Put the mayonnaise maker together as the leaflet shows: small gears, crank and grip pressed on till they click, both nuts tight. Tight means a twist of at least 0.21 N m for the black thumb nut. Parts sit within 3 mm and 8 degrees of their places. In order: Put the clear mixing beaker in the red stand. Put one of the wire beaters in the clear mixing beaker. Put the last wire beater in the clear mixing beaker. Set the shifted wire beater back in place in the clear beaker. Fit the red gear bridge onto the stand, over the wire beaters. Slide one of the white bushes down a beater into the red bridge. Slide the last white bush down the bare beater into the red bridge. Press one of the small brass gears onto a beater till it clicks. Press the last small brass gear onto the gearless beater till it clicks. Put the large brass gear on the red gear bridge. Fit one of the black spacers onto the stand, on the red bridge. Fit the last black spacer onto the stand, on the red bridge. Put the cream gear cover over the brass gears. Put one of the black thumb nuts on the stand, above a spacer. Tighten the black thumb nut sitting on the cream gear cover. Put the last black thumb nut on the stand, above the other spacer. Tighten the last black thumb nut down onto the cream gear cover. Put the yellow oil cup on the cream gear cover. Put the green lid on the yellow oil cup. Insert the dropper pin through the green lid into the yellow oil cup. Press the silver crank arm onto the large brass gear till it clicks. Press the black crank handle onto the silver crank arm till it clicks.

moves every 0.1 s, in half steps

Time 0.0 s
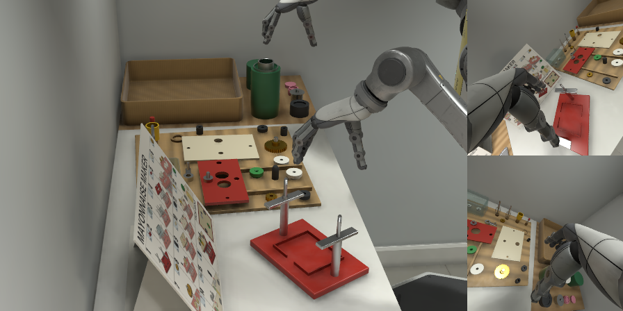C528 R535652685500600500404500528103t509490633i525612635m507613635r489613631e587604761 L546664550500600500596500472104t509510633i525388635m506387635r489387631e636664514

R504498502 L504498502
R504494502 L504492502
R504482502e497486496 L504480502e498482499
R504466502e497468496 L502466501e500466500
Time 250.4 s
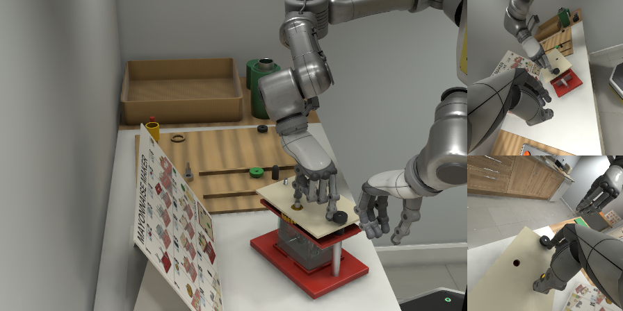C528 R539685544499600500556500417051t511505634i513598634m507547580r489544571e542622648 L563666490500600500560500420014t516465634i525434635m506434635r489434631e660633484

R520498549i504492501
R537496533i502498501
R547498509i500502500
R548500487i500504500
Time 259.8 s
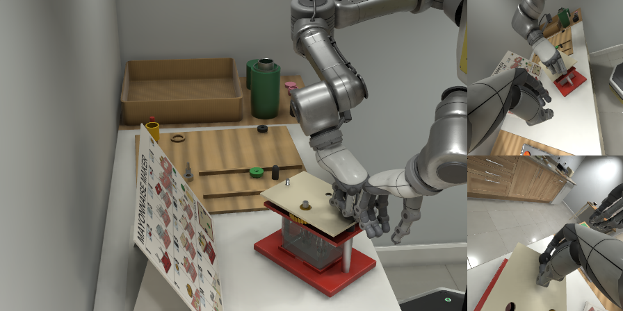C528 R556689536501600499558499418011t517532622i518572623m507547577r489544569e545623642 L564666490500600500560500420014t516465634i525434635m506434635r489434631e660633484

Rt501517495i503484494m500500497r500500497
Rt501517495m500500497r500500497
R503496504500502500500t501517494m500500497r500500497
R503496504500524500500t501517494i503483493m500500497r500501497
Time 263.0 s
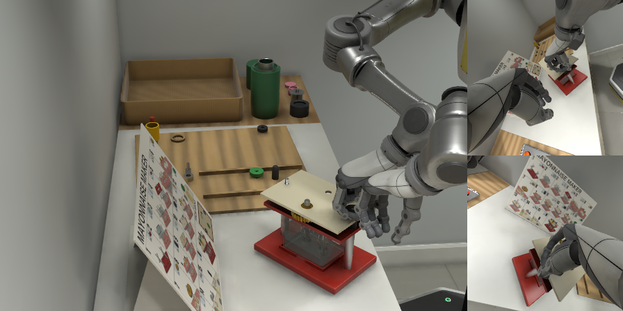C528 R558689534499600500400499508000t519545621i523555621m507548567r489546560e561629619 L564666490500600500560500420014t516465634i525434635m506434635r489434631e660633484

Rt502516493
Rt503514493i498490494
Ri498491494
R500498504t503513493
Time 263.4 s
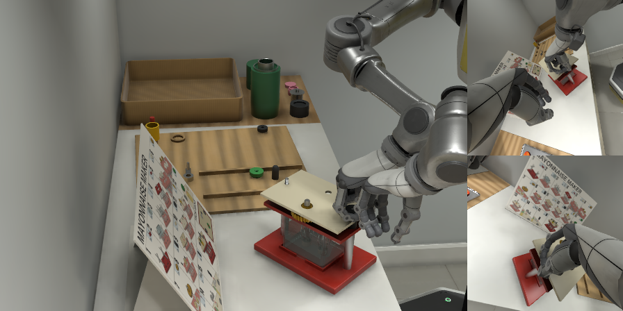C528 R558689534499600500400499508000t519546621i526555621m507548567r489546560e562629618 L564666490500600500560500420014t516465634i525434635m506434635r489434631e660633484

R501498503i497492495
Rt502512494i497493495
hold
Ri498493495
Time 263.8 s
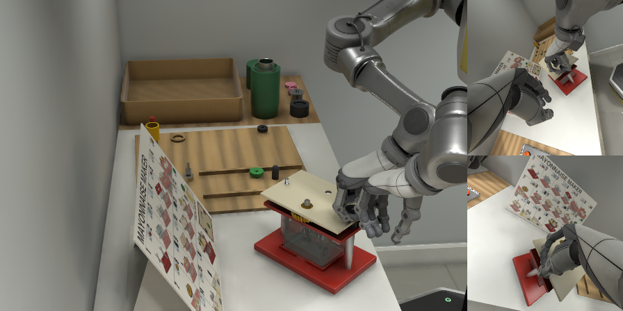C528 R558689534499600500400499508000t519546621i525556621m507548567r489546560e562629618 L564666490500600500560500420014t516465634i525434635m506434635r489434631e660633484

Rt502510494i499493495
Rt500501497i497499497m500500503r500499503
Rt497486501i494514502m500499506r500499506
Rt496475502i494523504m500499511r500499508
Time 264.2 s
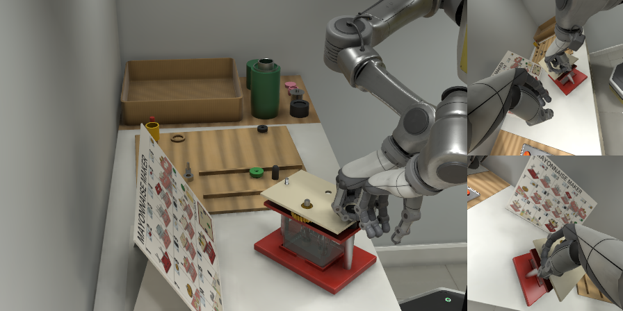C528 R558689534499600501400499508000t519543619i524559620m507548570r489545563e562629618 L564666490500600500560500420014t516465634i525434635m506434635r489434631e660633484

Rt496478503i496521504m500499509r500499506
Rt498488501i498511502m500500506r500499505
Rt500497500i498502500r500499503
Rt500501500r500499502
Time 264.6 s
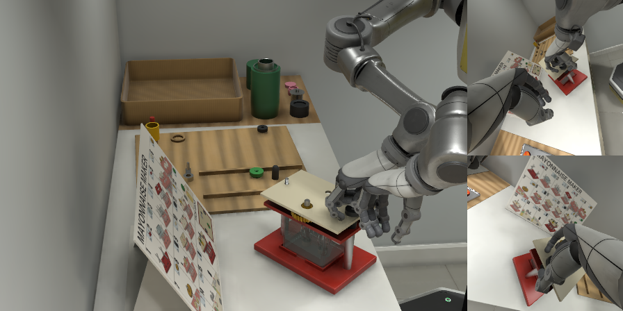C528 R558689534499600500400499508024t515523622i520578623m507547580r489544570e562629618 L564666490500600500560500420014t516465634i525434635m506434635r489434631e660633484

Ri498498500
hold
Rt500501500
Rt500501500i499499500
Rt500501500i499499500
Rt500501500
R500498504500502500500t500501500i499498500
Rt500501500
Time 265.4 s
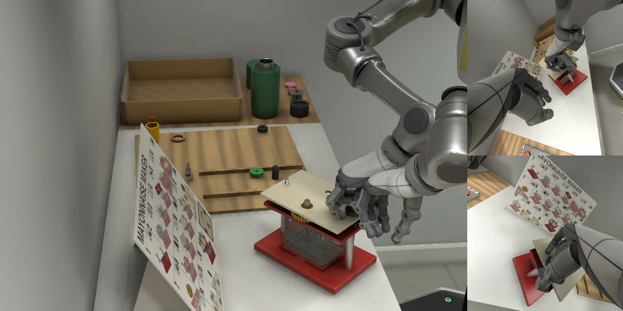C528 R558689534499600501400499508020t515525622i517575623m507547580r489543571e562629618 L564666490500600500560500420014t516465634i525434635m506434635r489434631e660633484

hold
Ri499500501
hold
R498496508500494500500t500497500i499504500
R493494517500488500500
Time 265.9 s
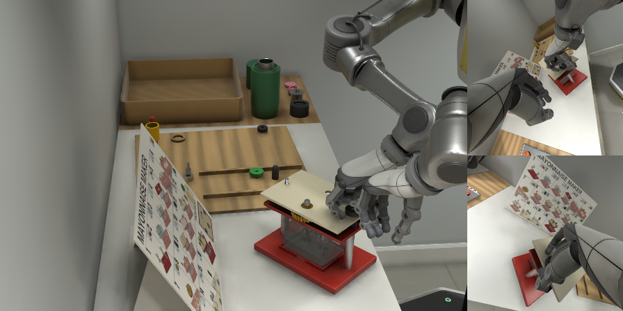C528 R557689535499600501400498506021t515524622i517577624m507547580r489543571e561629619 L564666490500600500560500420014t516465634i525434635m506434635r489434631e660633484

R490490519500478500500i499504500
R494488512500470500500i500501500
R499488506500464500500
R501488503498462499500
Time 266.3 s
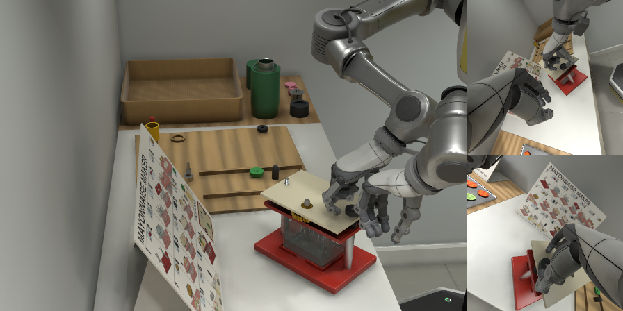C528 R556687536498600501401498483024t515523622i517579624m507547580r489543571e556627625 L564666490500600500560500420014t516465634i525434635m506434635r489434631e660633484

R501486503498460499500e474484532
R501486503500460500500e477478526
R502488505500462500500
R502488505499462497500
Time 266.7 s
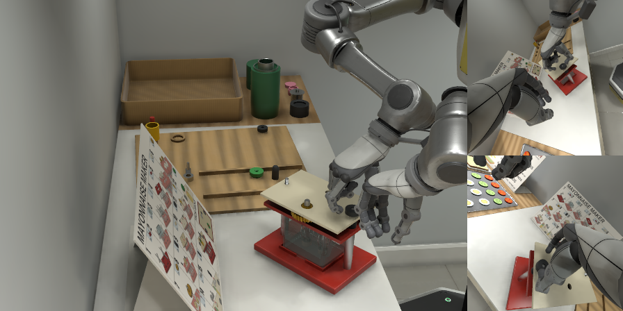C528 R556685536498600500410498456024t515522622i517579624m507547580r489543571e550623631 L564666490500600500560500420014t516465634i525434635m506434635r489434631e660633484

R500488504499460497500
R501490507498460499500
R501494512498462499500
R500494513498462499500e481492537
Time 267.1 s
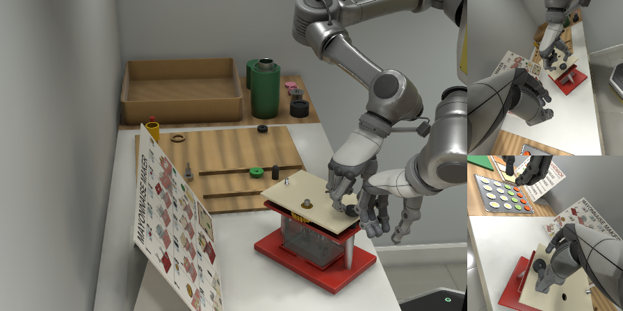C528 R556683538498600499427498432024t515522622i517579624m507547580r489543571e546622639 L564666490500600500560500420014t516465634i525434635m506434635r489434631e660633484

R498496512498460499500e482488534
R500496513500460500500
R499498515500462500500
R500498513498464499500
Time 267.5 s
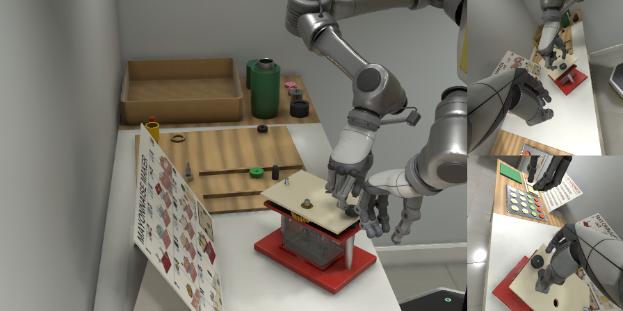C528 R556683539498600499446498416024t515522622i517579624m507547580r489543571e542619646 L564666490500600500560500420014t516465634i525434635m506434635r489434631e660633484

R499502511499470497500
R500510509501480498500
R499518506500490500500
R501524503
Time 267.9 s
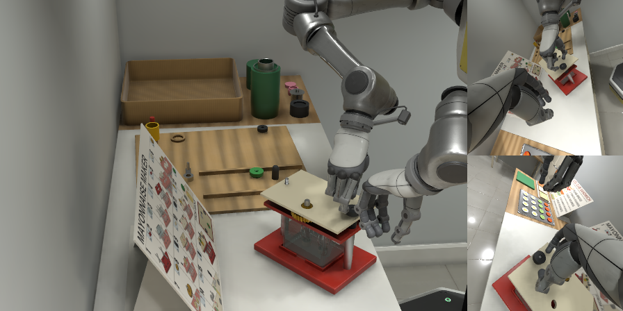C528 R555685541499600499461498408024t515522622i517579624m507547580r489543571e541619650 L564666490500600500560500420014t516465634i525434635m506434635r489434631e660633484

R503520504
R503510504
hold
hold
R507498495t500502500i500498500
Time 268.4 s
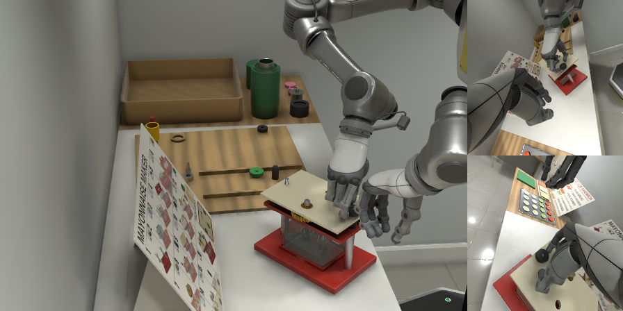C528 R556688541499600498461498408024t515522622i517579624m507547580r489543571e541622650 L564666490500600500560500420014t516465634i525434635m506434635r489434631e660633484

R512500486499500497500t501505500i501495500
R510498489i501495500
R505498498t501504500i501495500
Rt500504500i500495500
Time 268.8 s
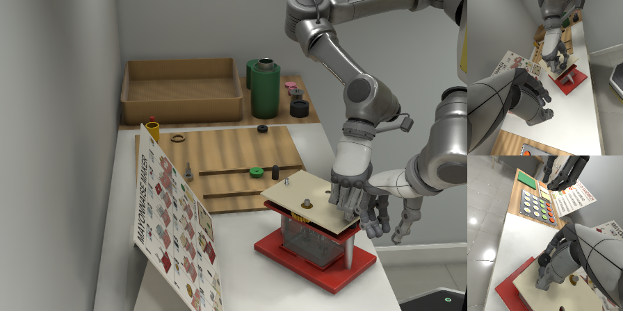C528 R557688538500600498461498408017t516527622i518573624m507547580r489543571e542622648 L564666490500600500560500420014t516465634i525434635m506434635r489434631e660633484

Rt500504500i500495500
Rt501504500i500500499
Rt501508498i502490496m500500499r500500499
Rt501516495i503481492m500500496r500500497
R501498503t502523491i505474487
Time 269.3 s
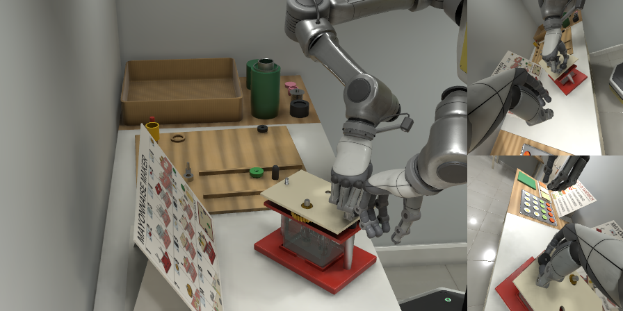C528 R557688538500600498461498408012t516531622i518571623m507547578r489543570e542623648 L564666490500600500560500420014t516465634i525434635m506434635r489434631e660633484

Rt502523492i505476488m500500497r500500497
Rt502524491i505476488m500500497r500500497
Rt502524491m500500497r500500497
Rt502524491m500500497r500500497
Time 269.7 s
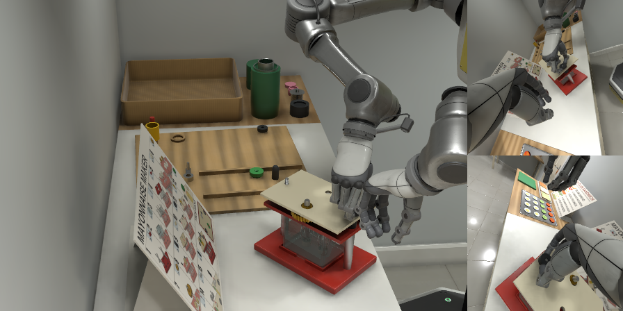C528 R557688538500600498461498408011t517531621i518570623m507547574r489543566e542623648 L564666490500600500560500420014t516465634i525434635m506434635r489434631e660633484

R500496504499504502500t502524492m500500497r500501497
R500496504499522502500t502524492m500500497r500501497e507502483
R500496504500544500500t502524492m500500497r500501497
R500498504500556500500t502524491m500501497r500501498
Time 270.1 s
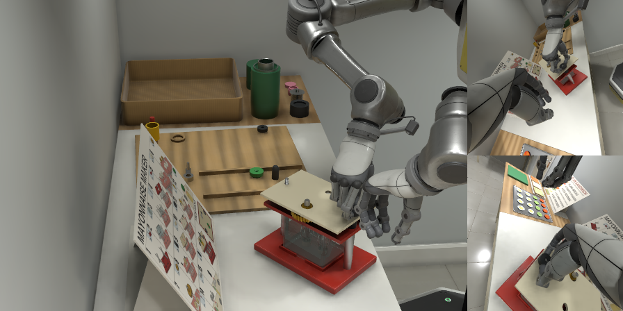C528 R557688538499600498447498415011t517531622i518570623m507547570r489544562e543623646 L564666490500600500560500420014t516465634i525434635m506434635r489434631e660633484

R503498504500554500500t501521492i504478489
R503496504500534500500t502524491i505476488r500502499
R503498504501514503500t502524491
R503498504t502524491i505477488
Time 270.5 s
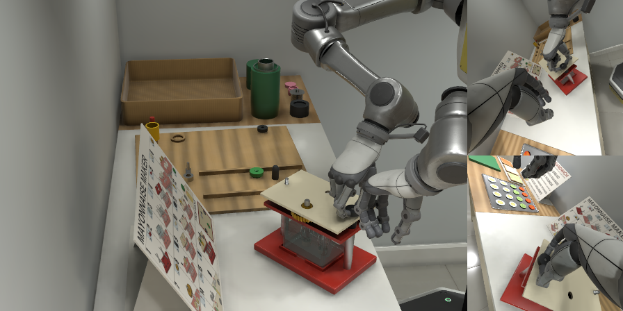C528 R557688538499600498428498431011t516531622i518569623m507548568r489546560e545626641 L564666490500600500560500420014t516465634i525434635m506434635r489434631e660633484

Rt502524491
Rt501518494i503482492
Rt500506498i501493498
Rt500499500i500500501
Ri500501500
hold
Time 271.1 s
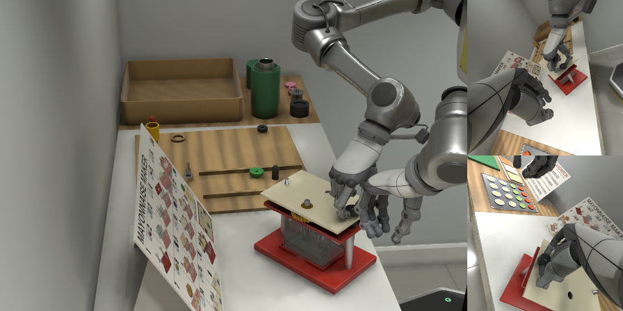C528 R557688538498600499427498431014t516529622i518571624m507548568r489547560e545626641 L564666490500600500560500420014t516465634i525434635m506434635r489434631e660633484

Rt500499500i500500499
Rt500497500i500502499
Rt499496500i499503499
hold
Rt500499500m500499502r500499502
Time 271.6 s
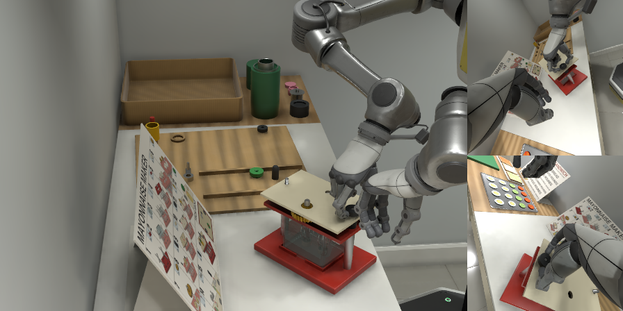C528 R557688538498600499427498432019t516526622i517574623m507548568r489547560e546626641 L564666490500600500560500420014t516465634i525434635m506434635r489434631e660633484

Ri500501501m500499506r500498505
Rm500498508r500499506
Rm500499508r500499506
Rm500500506r500499505
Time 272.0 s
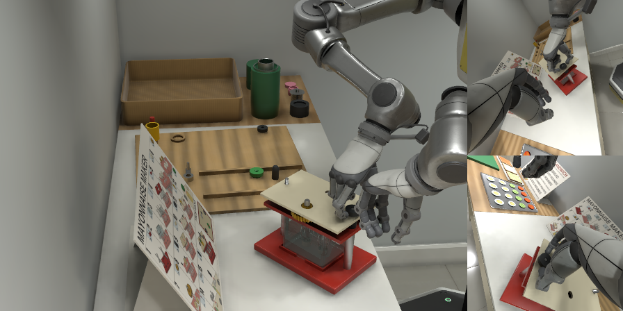C528 R557688538498600499427498432019t516525622i517576624m507546576r489545567e546626641 L564666490500600500560500420014t516465634i525434635m506434635r489434631e660633484

Rr500499504
R503494504t500498500i500502500r500499503
R503474504t499496500i499504500
R499452506e496466500
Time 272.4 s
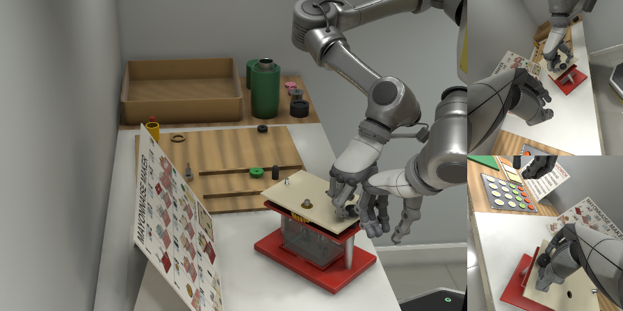C528 R557687538498600499427498432022t515524622i517578624m507547580r489543571e545625641 L564666490500600500560500420014t516465634i525434635m506434635r489434631e660633484

R487434520500502500500
R472430540500506500500
R456456567501508498500
R443488587501510498500e470490579
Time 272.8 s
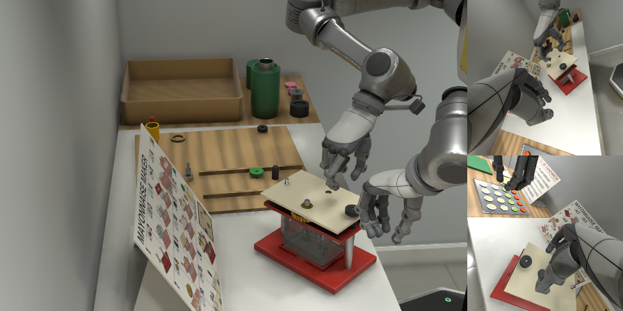C528 R552675546498600499425498434025t515522622i517580624m507547580r489543571e541617649 L564666490500600500560500420014t516465634i525434635m506434635r489434631e660633484

R436514595501512498500e472502587
R436524593500512500500
R437528591500512500500
R439526590500510500500
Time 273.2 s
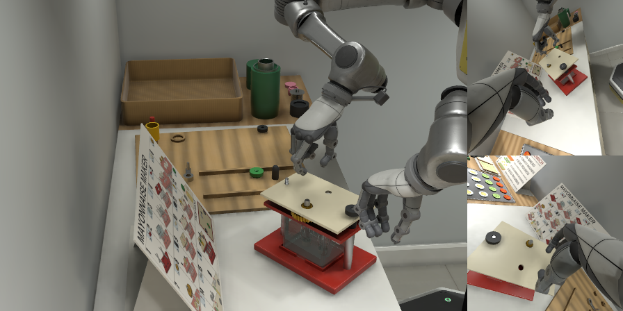C528 R538679565499600498419498441025t515522622i517580624m507547580r489543571e536619668 L564666490500600500560500420014t516465634i525434635m506434635r489434631e660633484

R444528595501510498500e492512584
R446528598503512499500e497508584
R450528600502512501500e501510584
R456528601500512500500e505508586
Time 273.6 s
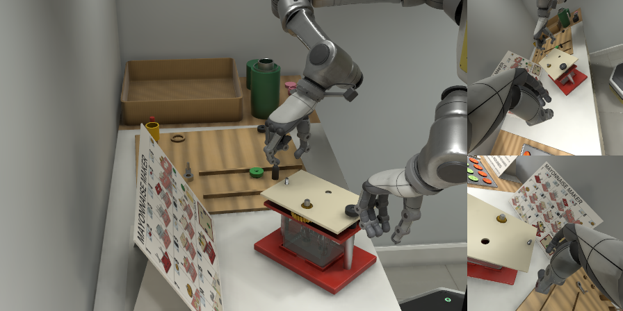C528 R526685585499600499415498447025t515522622i517580624m507547580r489543571e535621688 L564666490500600500560500420014t516465634i525434635m506434635r489434631e660632484

R461526604500512500500e509504591
R467526607500512500500e514508589
R473526608500512500500e520506592
R479526609500512500500e523504585
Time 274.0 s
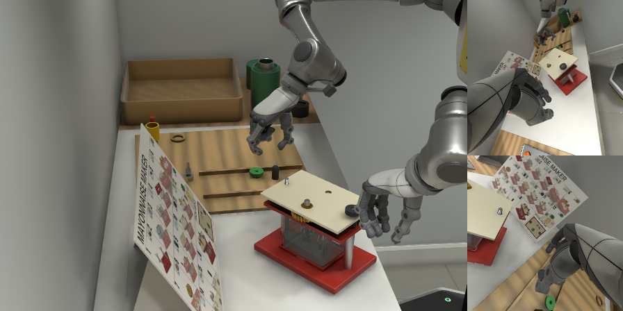C528 R519691607499600499411498455025t515522622i517580624m507547580r489543571e538622708 L564666490500600500560500420014t516465634i525434635m506434635r489434631e660633484

R484524612500512500500e529502587
R489524612501512498500e532498585
R493524612501512498500e536494582
R496524611500512500500e540490579
